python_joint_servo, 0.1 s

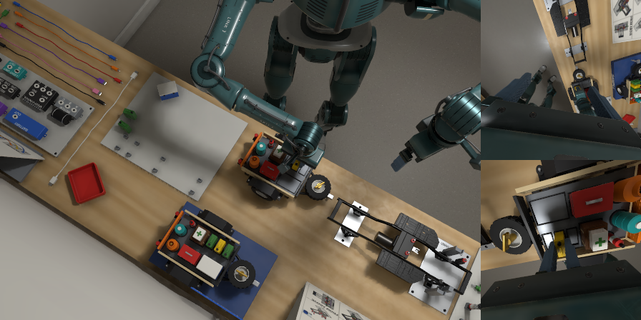R joints 75 20 -92 89 76 -83 93, 456 -48 946, -1 0 -100, -40 -92 1, 16. L joints 122 31 -105 75 -65 99 -103, 516 187 1269, 0 0 -100, 57 -82 0, 110. Torso joints 503. Base. Camera 880 -163 2172, -32 -4 -95, -13 99 0
right.servo_j([1.307, 0.356, -1.614, 1.553, 1.329, -1.440, 1.630])
right.gripper.move(0.016)
left.servo_j([2.131, 0.542, -1.833, 1.313, -1.127, 1.730, -1.797])
left.gripper.move(0.110)
torso.move(0.503)
base.move(0.000, 0.000, 0.000)

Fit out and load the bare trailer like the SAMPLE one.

right.servo_j([1.306, 0.356, -1.615, 1.552, 1.330, -1.439, 1.629])
right.gripper.move(0.000)
left.servo_j([2.131, 0.542, -1.833, 1.311, -1.127, 1.731, -1.798])
